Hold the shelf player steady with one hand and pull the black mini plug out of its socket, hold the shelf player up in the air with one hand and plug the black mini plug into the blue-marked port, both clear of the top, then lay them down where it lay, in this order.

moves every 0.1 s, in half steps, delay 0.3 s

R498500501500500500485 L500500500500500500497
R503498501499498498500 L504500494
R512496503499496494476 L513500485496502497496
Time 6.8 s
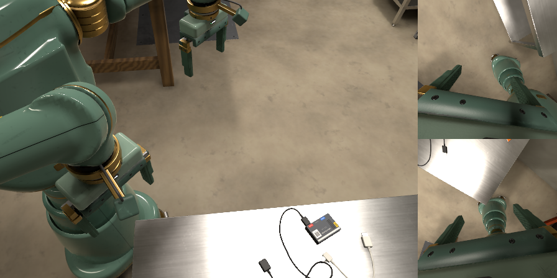C553 R464617303500600500436500423110e399562271 L498619399500600501436501423110e489591465

R528492507495490485500 L531502468493504494500
R545490510491482476485 L552504447489508492497
R554488512491478471500 L563504432489510490500e532514452
R559488512490478469486 L568504428486510489496
R556486511490478469500 L568504428485510487500
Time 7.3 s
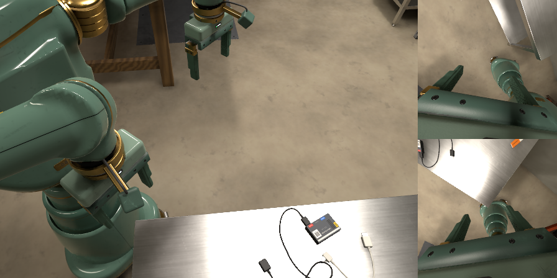C553 R468616304507600497440502420067e400562271 L502619395502600498434500425100e491592463

R557486513492476469485 L568504428485510487497
R557488513492476469500 L568504428485510487500
R557488513490478469500 L568504428485508487500e521536437
R557486513489478468500 L568504428485508487500e517542432
R557486513491478467500 L566506429486510489500
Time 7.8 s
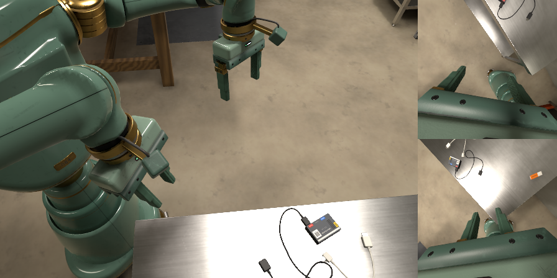C553 R483613308534594494460509409036e402562273 L520620376510598485428497431093e499597449

R556486511492478469500 L566506429485510487500
R556488511490476469500 L568506428487510486500
R559488512489476468500 L568504428487508486500
R559488512491478467500 L566506429485508487500
R557486513492478469500 L566506429485510487500e496524422
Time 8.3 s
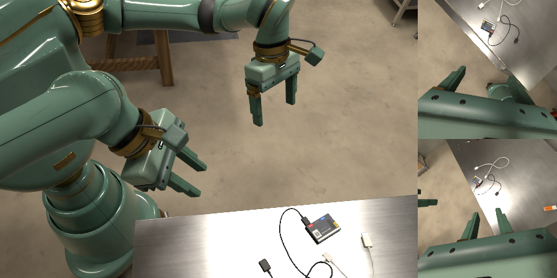C553 R498609311559580496481509402036e405566274 L538622358518594472422497438093e503606431

R557486513492478469500 L568506428485510487500
R558486510492478469500 L568504428485510487500
R558486510489476468500 L566504429485508487500
R552486511490478469500 L561502433487508486500
R546490509492482473500 L556502440487508486500
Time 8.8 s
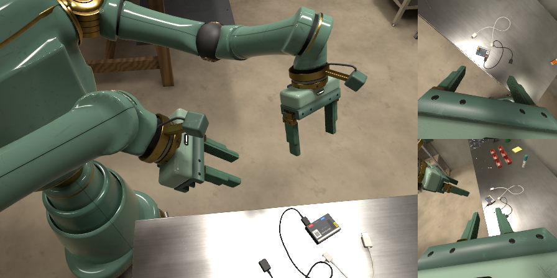C553 R514606314579561504503503400036e408573274 L556624339523589460416497446093e503611410

R537492507494486478500 L544500453490506489500
R523494507498490486500 L528498469492502493500
R511494504498494492500 L515496484
hold
R500500500 L502496499
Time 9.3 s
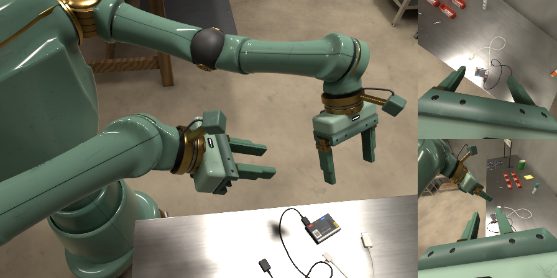C553 R526604317589543515520493402036e412582276 L571625324527582450412499452093e501604394

L500498500499500498500
hold
hold
hold
R498498501
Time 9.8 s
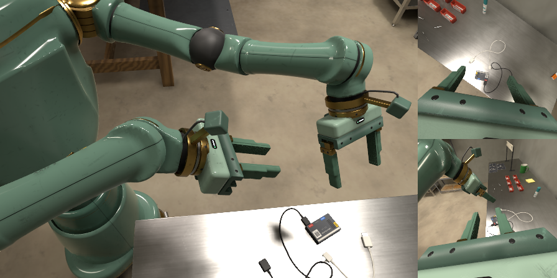C553 R527604317590541516521492403036e412583277 L572625323528581448412500452093e501603392

R496498502 L498496501
hold
R498498501
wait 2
L498500501
R498506501e501508497 L498508501e501510497
R500518500e503514496 L500520500e503526496
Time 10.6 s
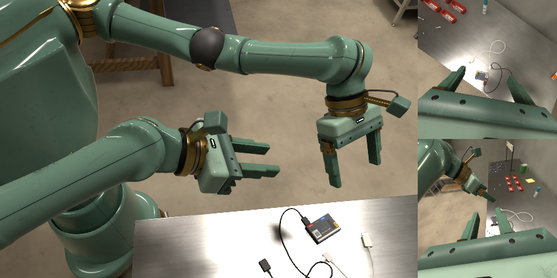C553 R527604317590541516521492403036e412583277 L572624323528581448412500452093e501603392

R502532499e504522494 L500532500e505542497
R502542499e505528491 L500544500e506552499
R500544500e505532491 L500546500e506552499
R498538501e505528491 L500538500500500500500e508546498
R498536501e505530491 L500536500e509548500
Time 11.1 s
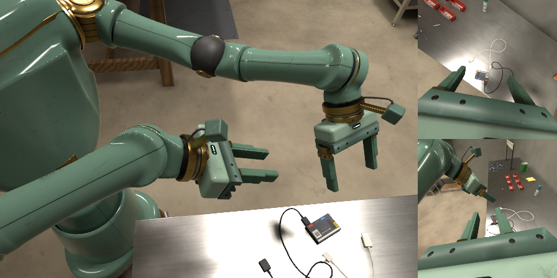C553 R527609317590541516521492403036e413586276 L572629323528581448412500452093e501608392

R499538498e506532488 L500538500e509550500
R500538500e506532488 L500538500e509550500
R498536501e506532490 L498536501501500502500e510548502
R498536501e508534489 L498534501e512550501
R500542500e507540488 L500542500e512558501
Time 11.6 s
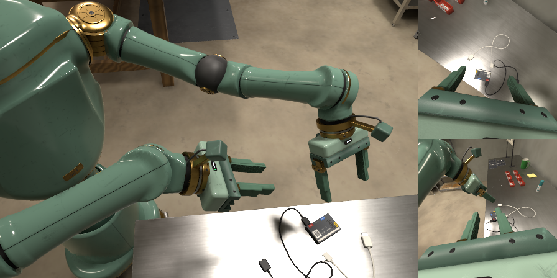C553 R527620317590541516521492403036e414594273 L572641323528581448412500452093e503621392

R500542500e509540487 L500544500e512560501
R500542500e509540487 L500542500e512558503
R498540501e509540487 L499540503e513556505
R498542501e509540487 L498542501e513558505
R498542501e509540487 L500544500e513558505
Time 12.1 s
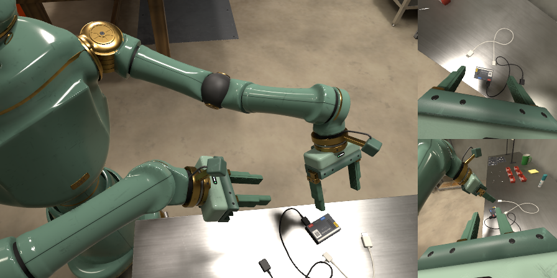C553 R527630317590541516521492403036e416604270 L572652323527581449412499452093e506636392

R498546501e511542486 L500544500e513558505
R498544501e511542486 L498542501e514558507
R499542503e511540486 L498540501e515556508
R499538503e511538486 L498538501499500498500e516554510
R497534504e509534487 L499532503e516548510
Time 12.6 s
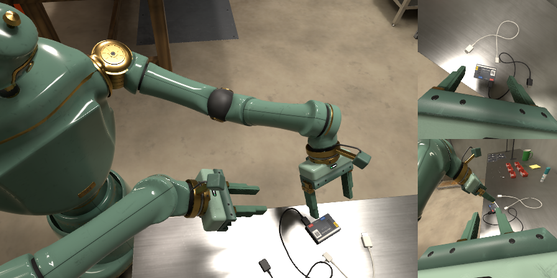C553 R527642317590541516521492403036e418614267 L572663323527581449412499452093e510651394

R496524502e507526488 L498522501e518540509
R496512502e506512493 L499510503e515520508
R496502502e501500497 L496500502e508504507
hold
L496498502
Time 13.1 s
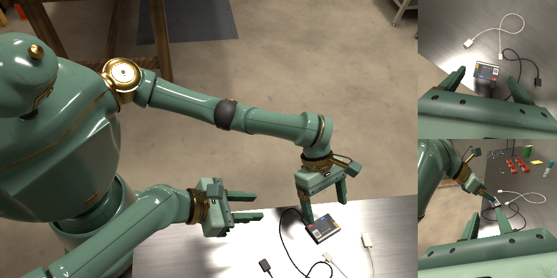C553 R527651317590541516521492403036e421623263 L572672323528581449412500452093e514664396

hold
R502502499
L499504498503500501500
L500510496506500504500
L502522490514500507500
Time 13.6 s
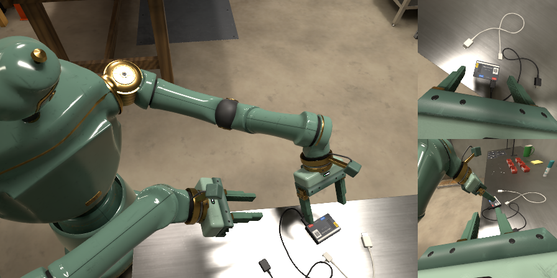C553 R527651317590541516521492403036e421623263 L572672323528581449412500452093e515664397

L504536485520502510500
L505544482526502512500
L507548481527500514500
L505544482523500511500
L502538486513500505500
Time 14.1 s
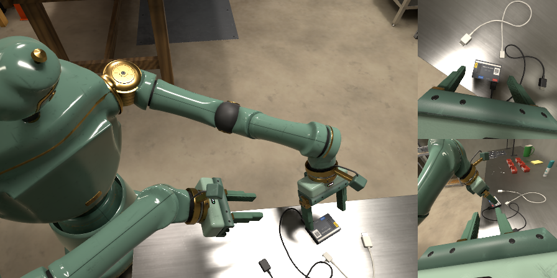C553 R527651317590541516521492403036e421623263 L573678321522588458412500453093e515661391

L504532489
L504524494
L503512496
L500504500500500500500
L500502500500500500460
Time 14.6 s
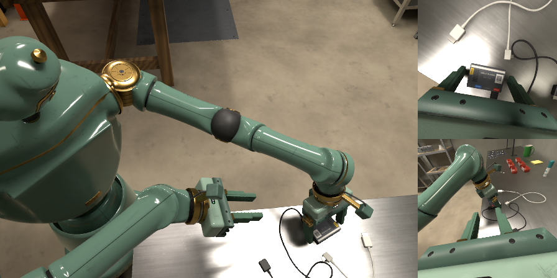C553 R527651317590541516521492403036e421623263 L575688317516594470412500453093e513655379

L500502500500500500460
L499502498500500500460
L497502499498500501490
L497498499498500501490
L496492500499498503490
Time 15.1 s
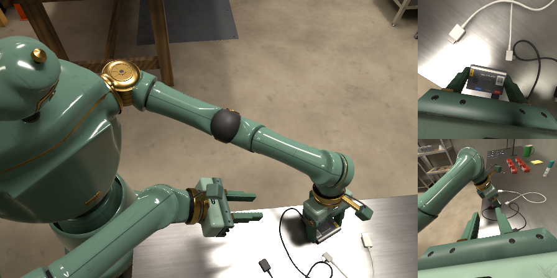C553 R527651317590541516521492403036e421623263 L575689317517594470412501452074e513655378

R500500500 L494482501499496503500
R502502499 L493470503501490502500
R504508500 L489462505502482504500
R512514497 L484460508502474508500
R515518495499502498500 L478464510502468510500
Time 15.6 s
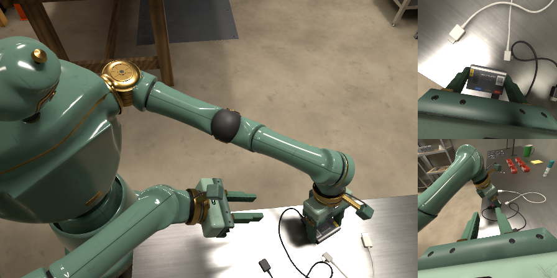C553 R527651317590541516521492403036e421623263 L574687317516594470413499451074e513655379

R514520496 L476472511502466510500
R510516498 L476478511502464510500
R507510497 L478480510502464510500
R504506498 L478482510502466510500
L477480508502466510500
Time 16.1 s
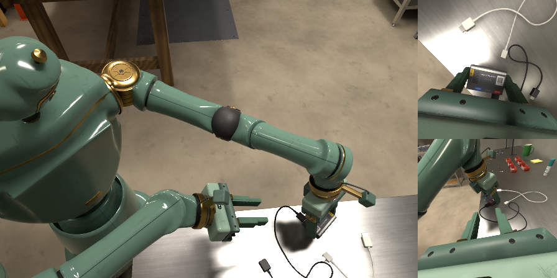C553 R530656316590540515520491402036e423627264 L570678319517595476429495430074e513654379

L476482509502466510500
L476484509502466510500
L478486510501466511500
L478488510501466511500
L478488510502464510500
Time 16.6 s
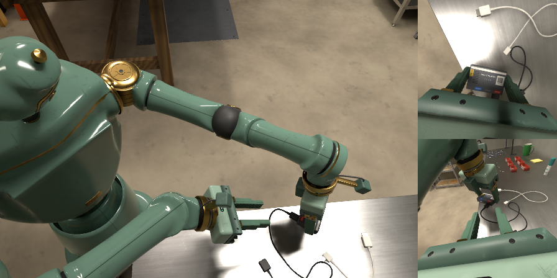C553 R531657316590540515520491402036e423628264 L564674321516597482455491411074e514653380

L478488510502464510500
L477488508502466510500e507478514
L476492509501466511500e509476518
L476494511501466511500e509480518
L478494510501466511500e507480519
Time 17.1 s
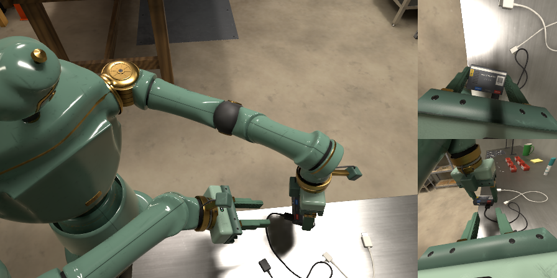C553 R531657316590540515520491402036e423628264 L559672323512599488486490401074e515651382

L482494509502468510500e506478513
L485494505502476508500e503480512
L489496505500486504500e504486509
hold
hold
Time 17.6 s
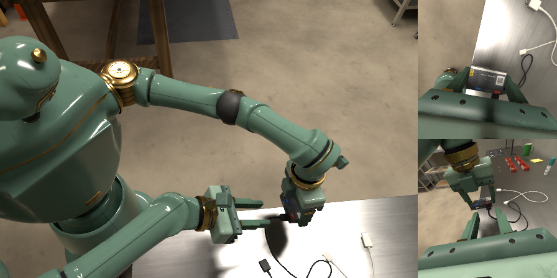C553 R531657316590540515520491402036e423628264 L553671325506600492517491402074e516645386

hold
R512504501500500500495
R524512504
R538522506500498500500
R549526506
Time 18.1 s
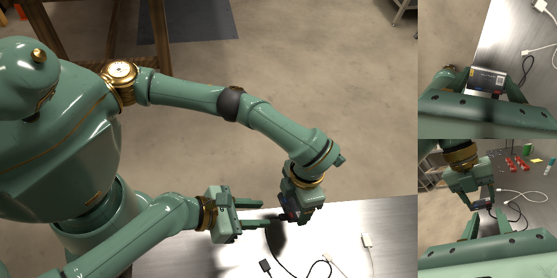C553 R531657316590540515520491402036e423628264 L552670326505600492521491403074e517643388

R549526506
R541524507
R529516504
R517510503
hold
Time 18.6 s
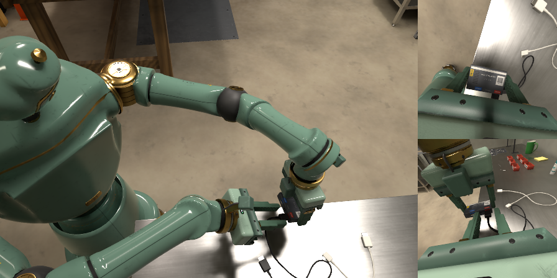C553 R543663317590541516521492403031e429632272 L552671326505600492520491402074e517644388

R501500502
hold
R498498501500500500469
hold
hold
hold
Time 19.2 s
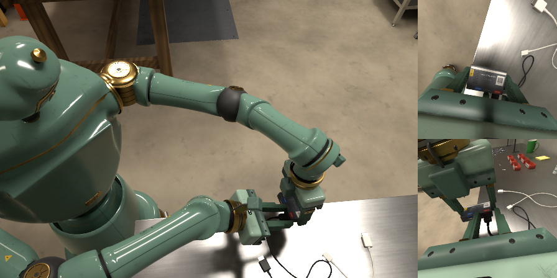C553 R546665318590540516521491403031e432635276 L552671326505600492520491402074e517643388

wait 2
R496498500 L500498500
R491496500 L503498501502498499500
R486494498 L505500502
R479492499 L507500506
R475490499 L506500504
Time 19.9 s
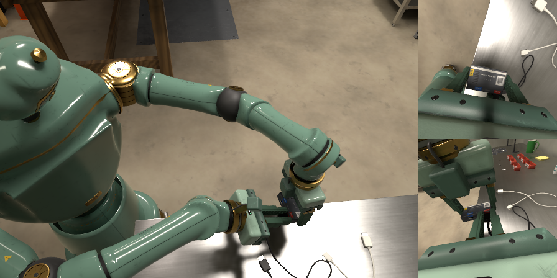C553 R546665317590540516521491403015e432635276 L552671325505600492520491402074e517643388

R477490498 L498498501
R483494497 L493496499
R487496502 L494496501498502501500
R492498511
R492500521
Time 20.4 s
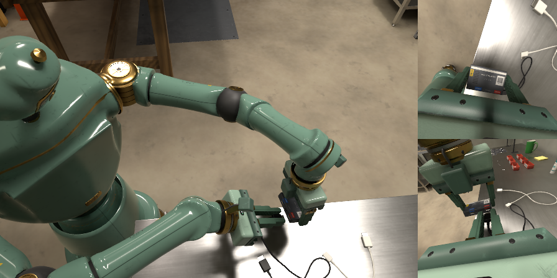C553 R541664317590540516521492403016e430633272 L553671326506600493521492403074e517643387

R494502534
R496504539
R501504535
R503504530
R506504517
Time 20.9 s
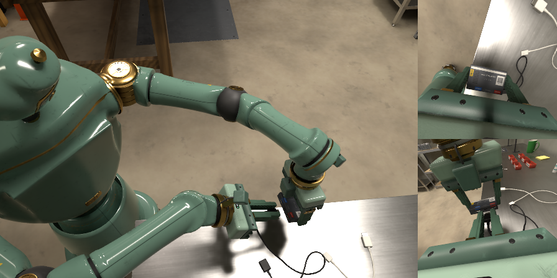C553 R539664321590541516521492403015e430633272 L553671326505600492521491403074e517643388

R505502511
R504500503
hold
hold
hold
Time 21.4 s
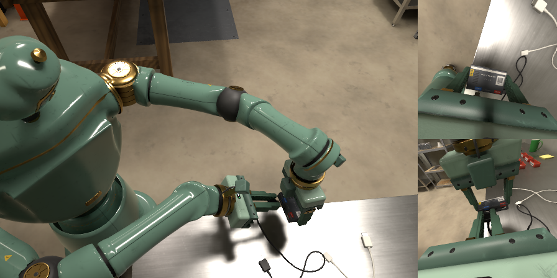C553 R541665327590541516521492403015e432634276 L553671326505600492521491403074e517643388

R502498504
R506498504
R508500503
R505500502
R503498501 L497498499
hold
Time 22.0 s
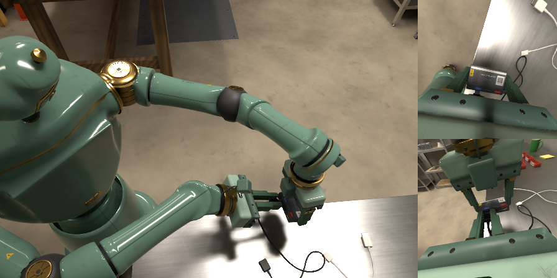C553 R542665327590541516521492403015e433634277 L553671326505600492521491403074e517643388

hold
R503500501 L496496500
R505502502 L493496499
R510502502 L488496499499500503500
R512504503 L486494498
R516504501 L485494496500498504500
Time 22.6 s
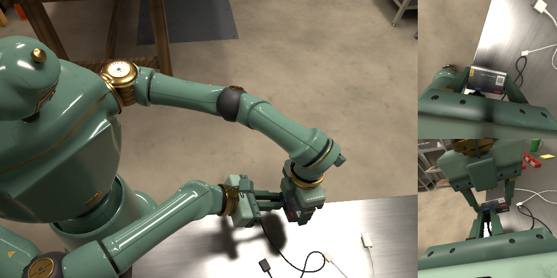C553 R543665327590541516521492403015e433635278 L553670326505600492521492403074e517643388

R516504501 L487494495
R515502499
L484492494
R508502498 L486494493
R505500497 L490496494497502504500
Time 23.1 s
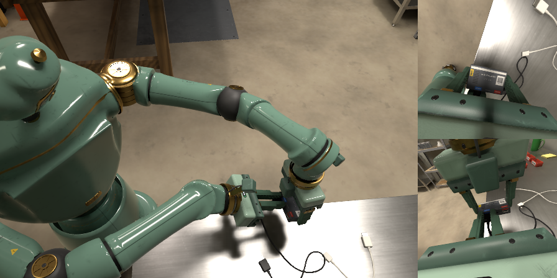C553 R544666328590541517522492403015e434635280 L552671326505600493522492403074e517643388

R503500496 L496496495498502501500
R499498498 L499498498
L500498500
L501498502500502500500
hold
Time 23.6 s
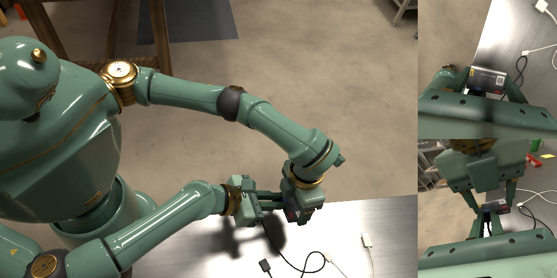C553 R544666327590541516521491403015e434635280 L552670326505600493521492403074e517643388

hold
R496496500 L501498502499500498500
R493496499 L504500503
L504500503
R494498501501500502517
hold
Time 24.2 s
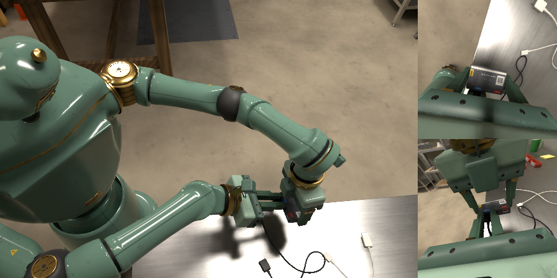C553 R544666327590540516521491403015e434635280 L552670325505600492521491403074e517643388

hold
hold
R496496502
R486488498
R470478492 L500498500500502500500
R455466484 L502500499501506497500
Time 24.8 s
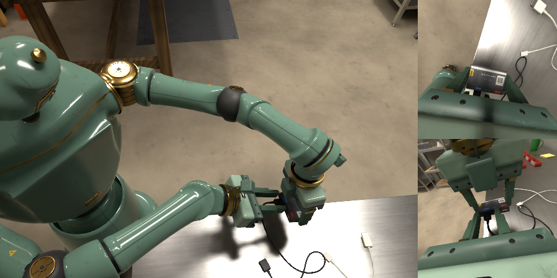C553 R543666327590541516521492403032e434635279 L553671326506600492521491403074e517643388

R444456476 L504502498500510496500
R442450466 L509504496499520494500
R445452459 L516504492498530492500
R456456459 L520508491498534490500
R466460461 L520510491498536490500
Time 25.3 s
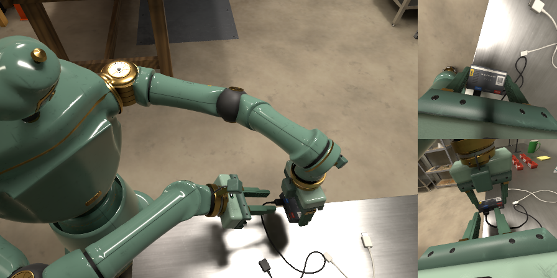C553 R535659324590541516521492403032e428629271 L554671325507599492517491402074e517644387

R476470472 L519514493498536490500
R485482483 L518514491498534490500
R494492492 L520516491498534490500
L521514492498534490500
L519514493498536490500
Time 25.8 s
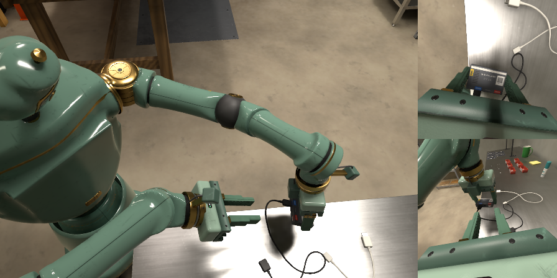C553 R525649314590541516521492403032e418621261 L559674323511599488486490402074e516648385

L518514491497536488500
L520514491499536489500
L521514492499534489500
L521514492498534490500
L519514493498534490500
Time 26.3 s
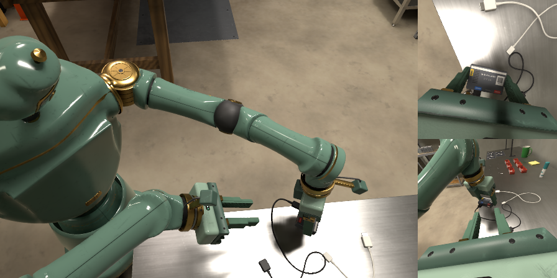C553 R524648313590541516521492403032e417621260 L564678321515597482455490411074e515652383

R498498501 L518514491498536490500
L519514489497536488500
L520514491497536488500
L519512493498532490500
L515512495498526492500
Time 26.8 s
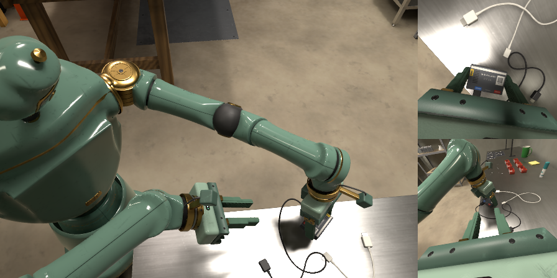C553 R524648313590541516521492403032e417621260 L570682319516596476429495430074e514653382

L509512496499518494500
L504512498
L500510500500504500500
L498508501
L498506501
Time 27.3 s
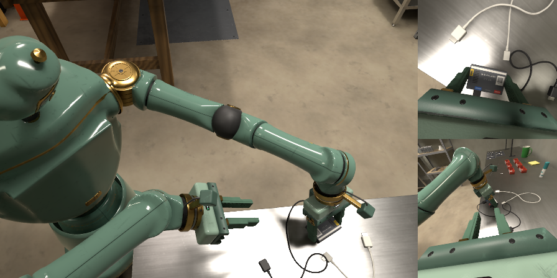C553 R524648313590541516521492403032e417621260 L575687317517594470413500451074e513653380

hold
hold
hold
L498500501
L498502501500498500519
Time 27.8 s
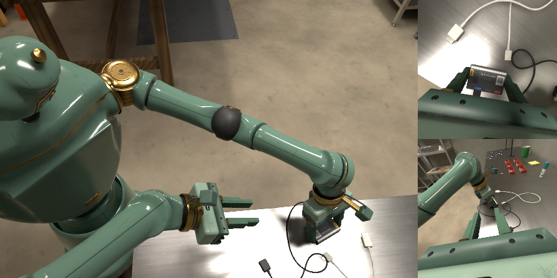C553 R524648313590541516521492403032e417621260 L575689316516594470412500453074e513654380

hold
L501504502
hold
L501502502
L501492502
L500478504
L494450510498502501500
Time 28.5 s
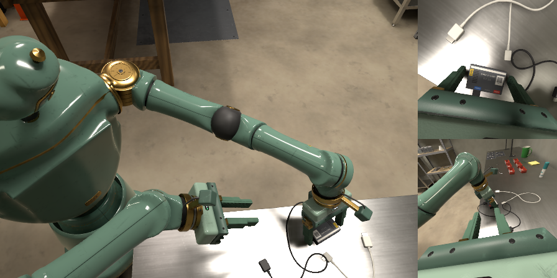C553 R524648313590541516521492403032e417621260 L574689316517594470412500452093e513654380

L490428516
L489420523
L486424527
L486440522500500500500
L490458516
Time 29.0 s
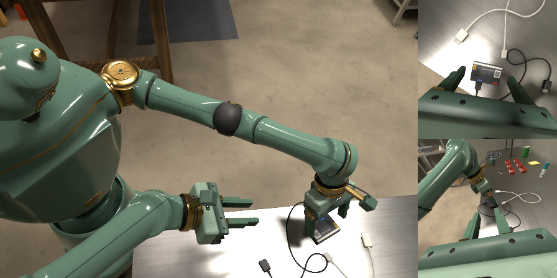C553 R524648313590541516521492403032e417621260 L574678319516594470412500453093e514651381

L494478507
hold
hold
hold
hold
